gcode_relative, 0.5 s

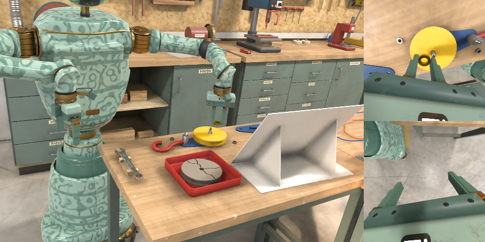R 410 -167 109, 0 0 -100, 99 16 0, 110. L 475 421 90, 0 1 -100, -58 -81 -1, 28. Base. Camera 1438 -412 622, -76 52 -40, 53 84 8

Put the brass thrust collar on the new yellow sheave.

T2 G91 G1 X1.3 Y-23.5 Z0.2 A0.0 B0.0 C0.0 S0.0
